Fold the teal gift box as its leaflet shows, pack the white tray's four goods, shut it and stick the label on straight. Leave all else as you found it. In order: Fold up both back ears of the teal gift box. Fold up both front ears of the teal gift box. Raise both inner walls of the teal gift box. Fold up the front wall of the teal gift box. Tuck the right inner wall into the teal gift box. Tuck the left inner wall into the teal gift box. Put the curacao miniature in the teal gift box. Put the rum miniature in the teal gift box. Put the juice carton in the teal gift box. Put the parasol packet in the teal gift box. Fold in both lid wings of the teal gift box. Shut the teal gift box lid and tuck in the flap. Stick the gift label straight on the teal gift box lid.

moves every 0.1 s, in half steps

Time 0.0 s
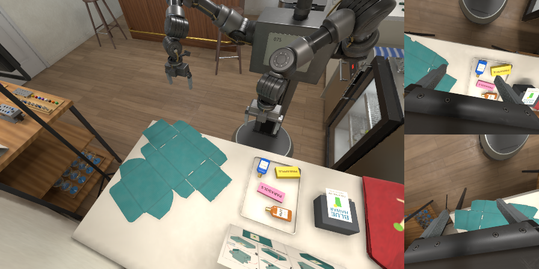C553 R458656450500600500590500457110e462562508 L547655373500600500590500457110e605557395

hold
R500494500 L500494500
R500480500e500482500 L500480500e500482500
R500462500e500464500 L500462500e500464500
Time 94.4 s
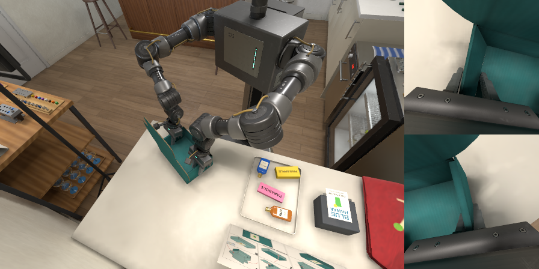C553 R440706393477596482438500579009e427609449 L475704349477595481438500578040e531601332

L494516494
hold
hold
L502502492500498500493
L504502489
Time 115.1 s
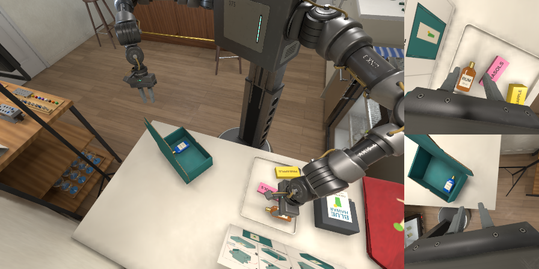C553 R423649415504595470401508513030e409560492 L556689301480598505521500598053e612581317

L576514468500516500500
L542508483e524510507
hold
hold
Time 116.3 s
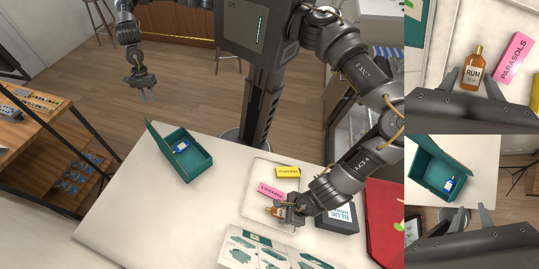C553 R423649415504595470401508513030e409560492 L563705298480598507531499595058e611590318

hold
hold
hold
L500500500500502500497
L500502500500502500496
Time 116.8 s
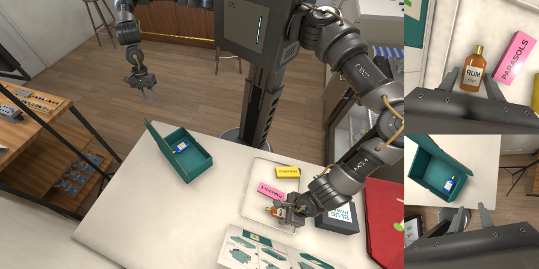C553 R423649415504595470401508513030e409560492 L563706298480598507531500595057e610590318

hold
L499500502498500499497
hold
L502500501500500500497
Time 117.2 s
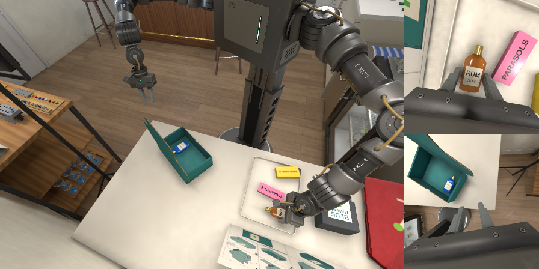C553 R423649415504595470401508513030e409560492 L563706298481598506531500595048e610590318

hold
L500500500500500500497
hold
L500500500500500500497
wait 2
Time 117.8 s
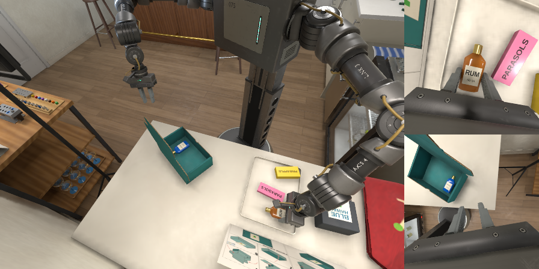C553 R423649416504595470401508513030e409560492 L563706298480598507531500595045e610590318

L500500500500500500496
L500494500500498500508
L496468502
L485440505500496500500
L460428518500490500500
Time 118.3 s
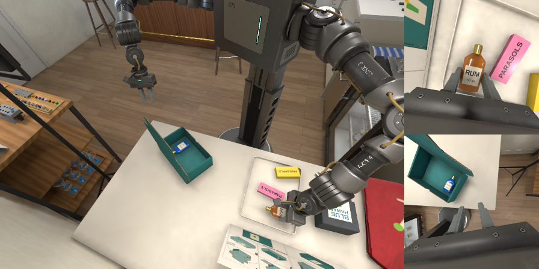C553 R423649415504595470401508513030e409560492 L562700298480598506530500595045e613587318

L432430530500482500500
L412442537500476500500
L401454540500474500500e448486486
L398470541500472500500e435490485
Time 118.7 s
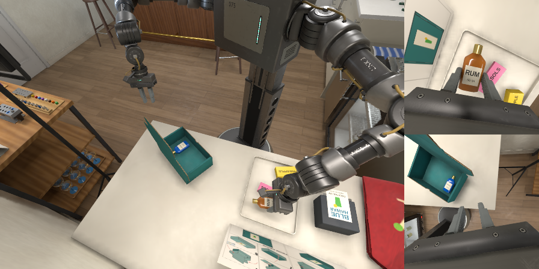C553 R423649416504595470401508513030e409560492 L546688305480598503515500599045e608583316

L394478543502472501500
L396482544502472501500
L396480544500472500500
L397480547500470500500
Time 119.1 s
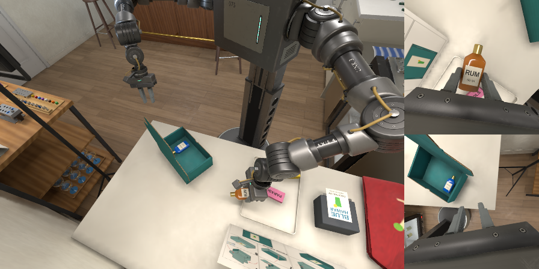C553 R423649415504595470401508513030e409560492 L525684314479598499495500600045e591583314

L400482549500470500500
L401486556500468500500
L405490561500468500500e395506514
L409492570500466500500e394506520
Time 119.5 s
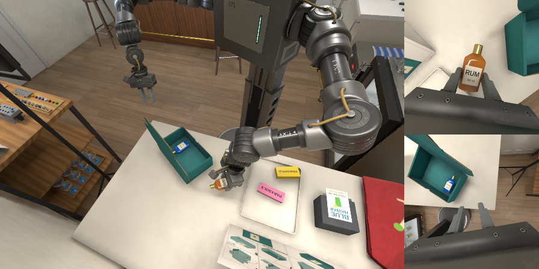C553 R423649415504595470401508513030e409560492 L505681325480598495473500596045e571585316

L417494577500464500500e395504525
L424498583500462500500
L429500588500464500500
L431502587500468500500
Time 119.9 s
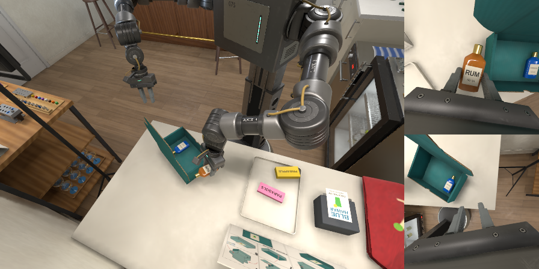C553 R423649415504595470401508513030e409560492 L489681341482598490450500587045e550587322

L436504583500472500500
L438506580499482502500
L445508572499490502500
L467508546
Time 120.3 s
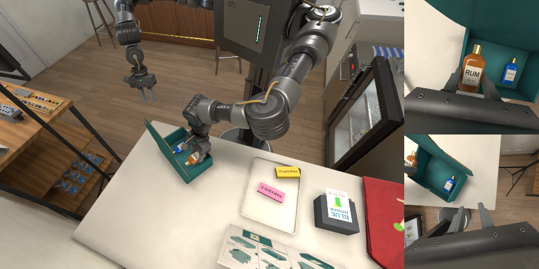C553 R423649416504595470401508513030e409560492 L476682357484598487439500579045e532590333

L487502518
hold
hold
hold
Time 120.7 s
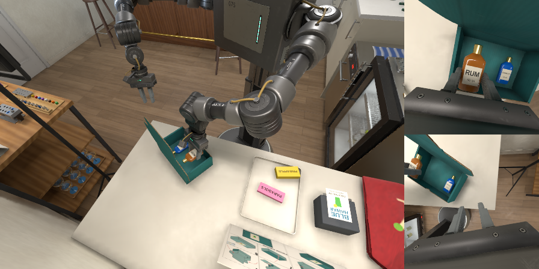C553 R423649415504595470401508513030e409560492 L475683359483598487438500579045e530591335

hold
L499528502
L499558502
L502576501
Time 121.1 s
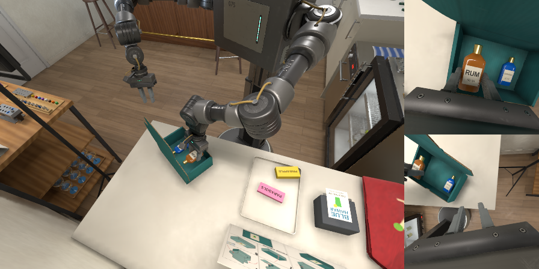C553 R423649416504595470401508513030e409560492 L475688360484598487438500579045e530595336

L501574498
L503568499e498538515
L502558501
L500542500
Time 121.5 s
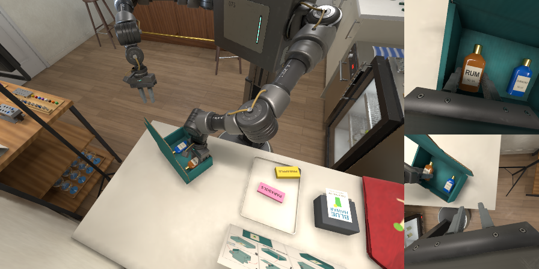C553 R423649415504595470401508513030e409560492 L475702359484598487438500579045e530603339

L500530500
L500514500
L502504501
hold
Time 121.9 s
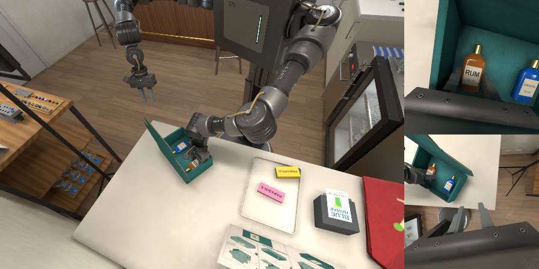C553 R423649415504595470401508513030e409560492 L475706360483598487438500579045e530606340

hold
hold
L500500500500500500510
hold
hold
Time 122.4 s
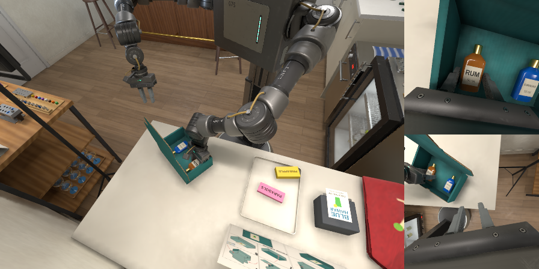C553 R423649416504595470401508513030e409560492 L475706359483598487438500579055e530606340

hold
L500482500
L500452500
L500420500
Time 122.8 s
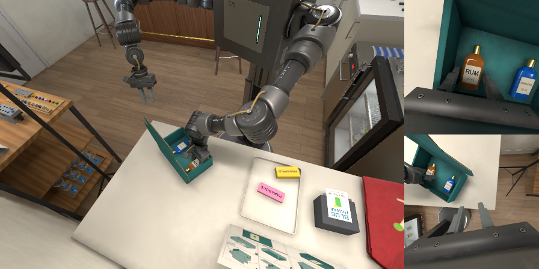C553 R423649415504595470401508513030e409560492 L475704359483598487438500579055e530603339

L500400500
L510404487501502498500
L530424464501508498500
L549452438501512498500
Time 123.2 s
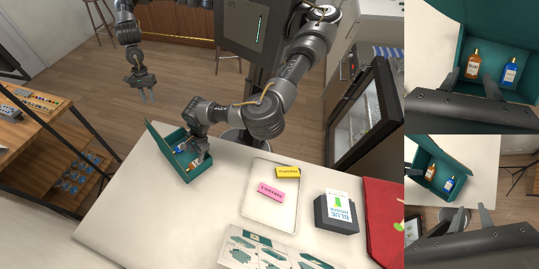C553 R423649416504595470401508513030e409560492 L477684357483598488440500580055e534592332

L562478420500516500500
L569492413500518500500e593480447
L571498412500518500500e597478452
L576498419500518500500
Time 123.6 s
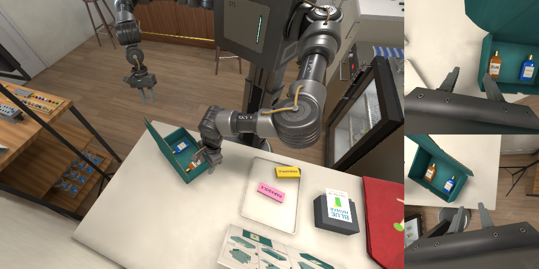C553 R423649415504595470401508513030e409560492 L490681340482598490450500586055e551587322

L583500428500518500500
L591502446500520500500
L600506463500520500500
L607510483500520500500
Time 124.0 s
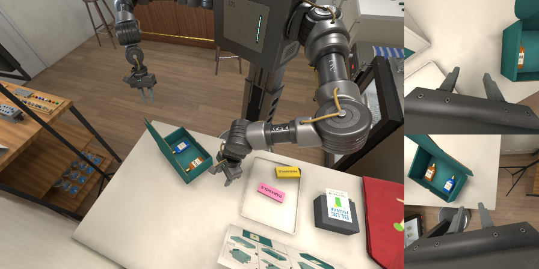C553 R423649416504595470401508513030e409560492 L508681328481598492462500593055e573585315

L607512502500520500500
L608514516500520500500
L603514525500518500500
L602514527501516498500
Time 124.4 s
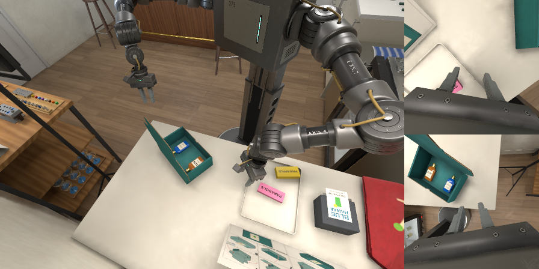C553 R423649416504595470401508513030e409560492 L530684330479598495475500597055e595586315

L604514528501516498500e596498514
L604516528500518500500e600494518
L604516528500518500500
L606514529500518500500
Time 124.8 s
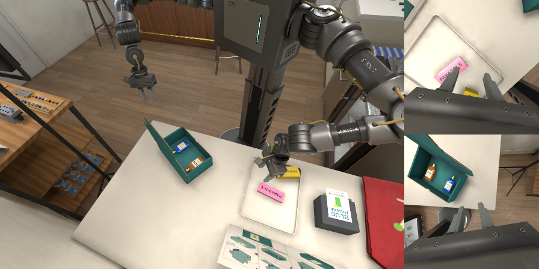C553 R423649415504595470401508513030e409560492 L551687335479598497487500599055e615585319

L604514528500518500500
L606514529500518500500
L604514528500516500500
L582510522500514500500
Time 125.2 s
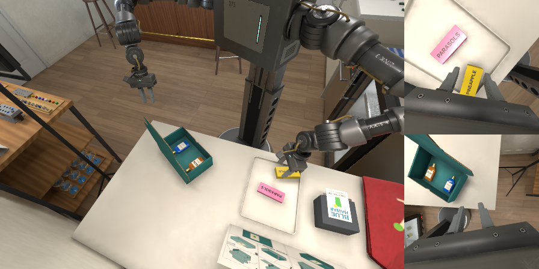C553 R423649415504595470401508513030e409560492 L570689340479598499498500600055e635583327

L544506512
hold
hold
hold
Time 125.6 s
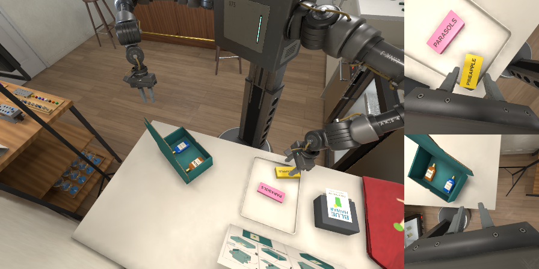C553 R423649416504595470401508513030e409560492 L578691343479598500503500600055e640582330

hold
hold
L502500501
hold
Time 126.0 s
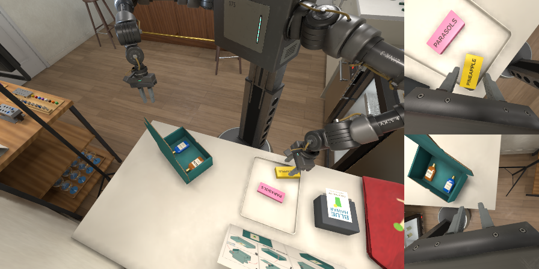C553 R423649416504595470401508513030e409560492 L578691343479598500503500600055e640582330

hold
L503528499500500500506
L507554500
L509560501
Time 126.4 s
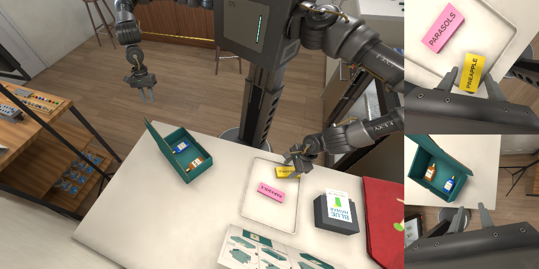C553 R423649416504595470401508513030e409560492 L579697342479598500503500600061e638584329

L504550500
L502542501
L499532502
L500518500
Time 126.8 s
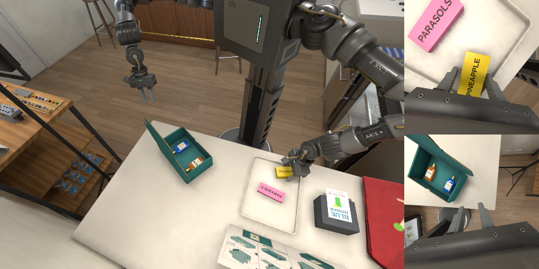C553 R423649415504595470401508513030e409560492 L579705342479598500503500600061e633589327

L500506500
hold
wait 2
L499500502500500500497
L500502500500500500496
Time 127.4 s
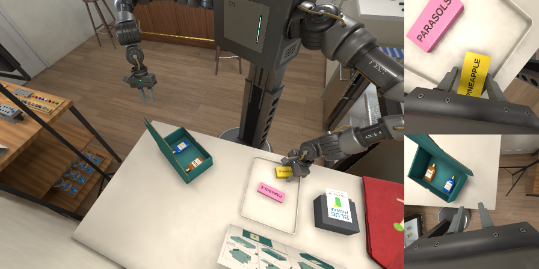C553 R423649416504595470401508513030e409560492 L579706342479598500503500600061e633590327

hold
hold
L499500502500500500497
hold
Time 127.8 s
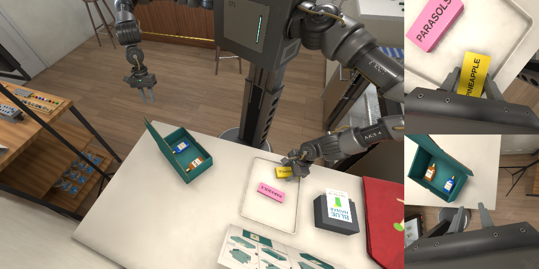C553 R423649415504595470401508513030e409560492 L579706342479598500503500600054e633590327

L500500500500500500497
hold
L500500500500500500497
hold
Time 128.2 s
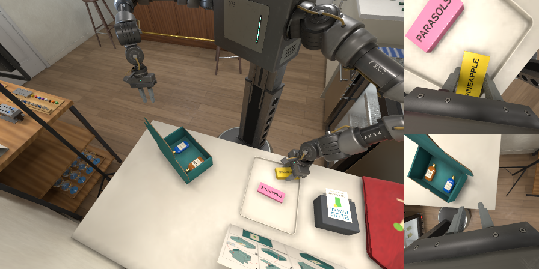C553 R423649416504595470401508513030e409560492 L579706342479598500503500600049e633590327

hold
hold
L500500500500500500497
L499500502500500500496
L499500502500500500508
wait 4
L494468499
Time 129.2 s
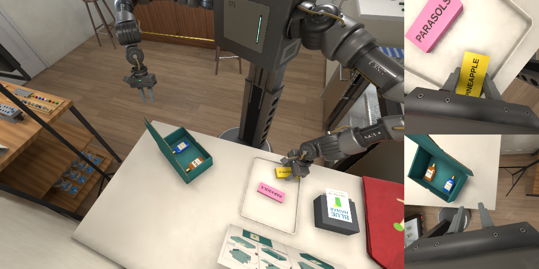C553 R423649415504595470401508513030e409560492 L579706343479598500503500600049e633590327

L484438495500498500500
L452426486500494500500
L423436481500488500500
L399446474500486500500
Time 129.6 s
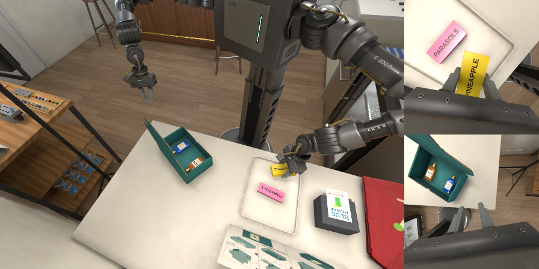C553 R423649416504595470401508513030e409560492 L569692340479598499497500600049e632586326

L392456470501484498500
L390468471501484498500
L390478471500484500500
L389482473500484500500e391502469
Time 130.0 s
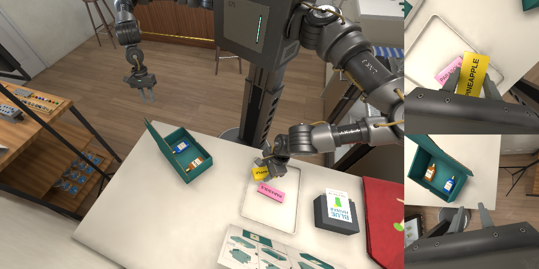C553 R423649415504595470401508513030e409560492 L546686334480598498486499599049e614587319

L389484473500484500500e388496475
L387484472499484502500
L387484472497482501500
L388482477498482499500
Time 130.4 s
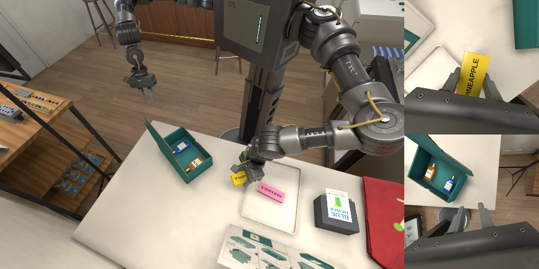C553 R423649415504595470401508513030e409560492 L523683328480598495474500597049e592587315

L388484486500482500500
L389486505500482500500
L391488525499480502500
L400492549499478502500e387504525
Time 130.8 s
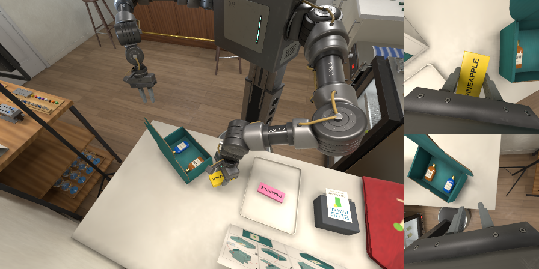C553 R423649415504595470401508513030e409560492 L501681330481598492461500592049e569588316

L408496567500478500500e387506532
L417498579500480500500e390506538
L422500587500480500500e395514546
L426502589500480500500e398514552
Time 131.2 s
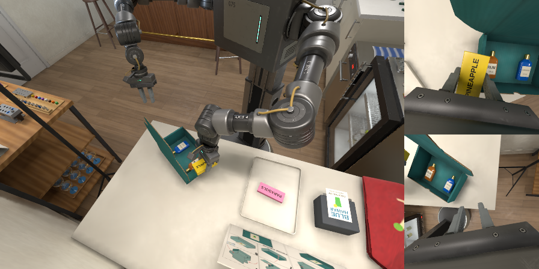C553 R423649415504595470401508513030e409560492 L484681346482598490448500586049e547589324

L428502590500482500500
L428502585499484502500
L426502580499486502500
L427506571500490500500
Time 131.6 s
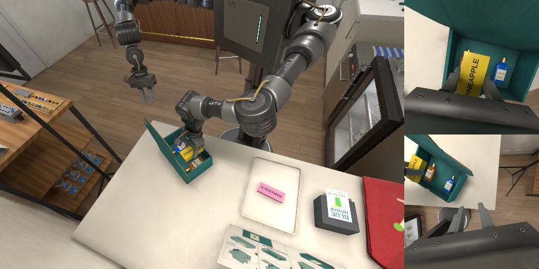C553 R423649416504595470401508513030e409560492 L469682363483598487439500579049e528592337

L431508560
L456506537
hold
L501498498
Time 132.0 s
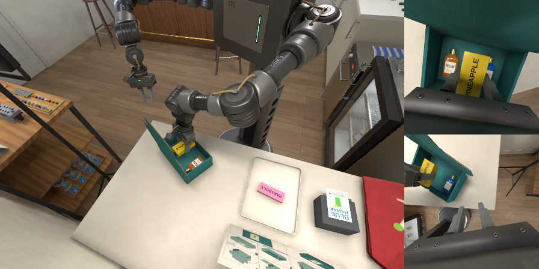C553 R422649416504595470401508513030e409560492 L461683370484598487438500579049e519594346

hold
hold
hold
L499528502
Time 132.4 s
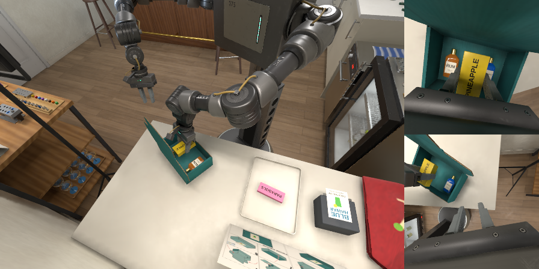C553 R423649416504595470401508513030e409560492 L461683370483598487438500579049e519594346

L500558500
L502578501
L500574500
L502566501
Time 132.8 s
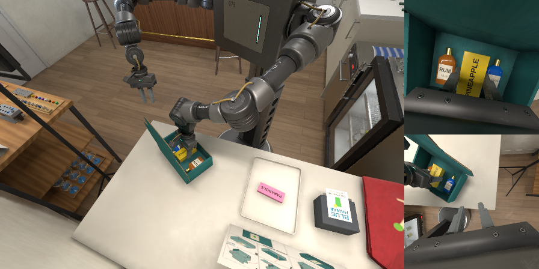C553 R423649415504595470401508513030e409560492 L461698370484598488438500579049e519602349

L500556500
L500542500
L500530500
L500514500
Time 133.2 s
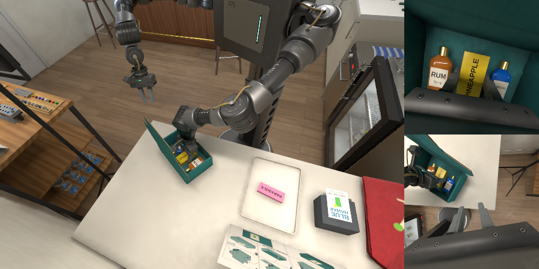C553 R423649416504595470401508513030e409560492 L461706370484598487438500579049e519608352

hold
hold
L500500500500500500510
L500500500500500500508
hold
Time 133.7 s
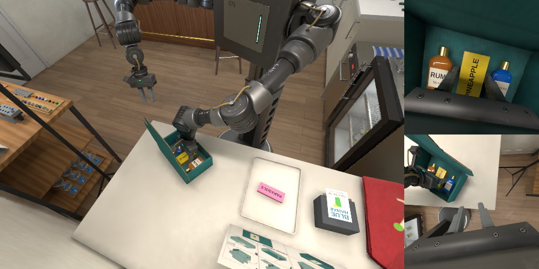C553 R423649416504595470401508513030e409560492 L461707370484598487438500579057e519609352

hold
L503480502
L505448503
L508416507e496446475
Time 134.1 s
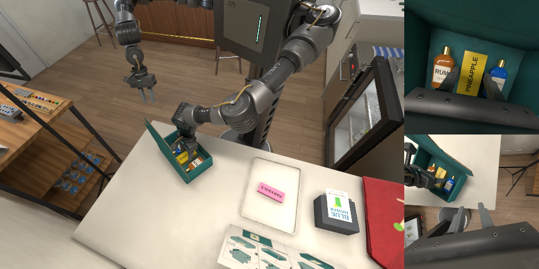C553 R423649415504595470401508513030e409560492 L462700370483598487438500579057e520606350

L513398510
L526402494500506500500
L543426465500516500500
L563458435501524498500
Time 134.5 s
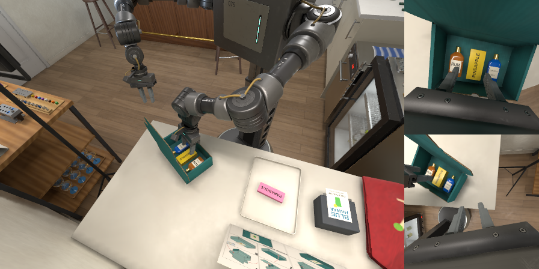C553 R422649416504595470401508513030e409560492 L468683367482598488444500583057e523594342

L571480416501530498500
L575494409501532498500
L574498407500534500500
L574498407500534500500
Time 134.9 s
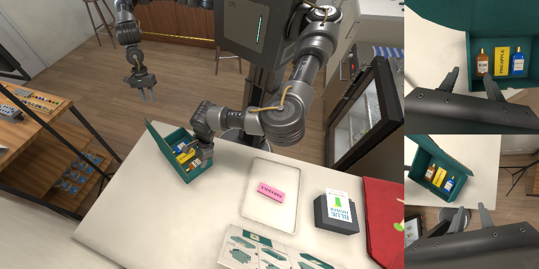C553 R423649415504595470401508513030e409560492 L483681348480598493464500593057e542590327

L575498409500534500500
L579498411500536500500e603476458
L584500419500536500500
L589504429500536500500
